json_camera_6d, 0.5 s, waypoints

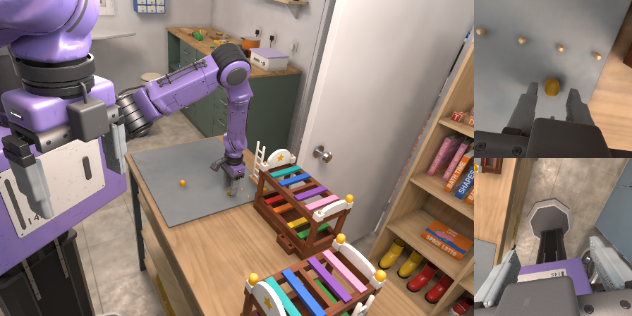R -191 29 382, -10 84 54, -49 43 -76, 94. L -25 115 1204, -9 84 53, 52 50 -69, 40. Base. Camera 793, 10 -84 -54
{"right": {"position": [-0.191, 0.029, 0.382], "rotation": [0.865, 0.339, -0.371, -0.493, 0.431, -0.756], "gripper": 0.094}, "left": {"position": [-0.025, 0.115, 1.204], "rotation": [0.849, -0.212, 0.484, 0.519, 0.499, -0.693], "gripper": 0.040}, "base": [0.000, 0.000, 0.000]}

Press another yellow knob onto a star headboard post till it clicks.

{"right": {"position": [-0.191, 0.029, 0.383], "rotation": [0.865, 0.339, -0.371, -0.493, 0.431, -0.756], "gripper": 0.094}, "left": {"position": [-0.026, 0.132, 1.217], "rotation": [0.850, -0.224, 0.477, 0.520, 0.503, -0.690], "gripper": 0.040}, "base": [0.000, 0.000, 0.000]}
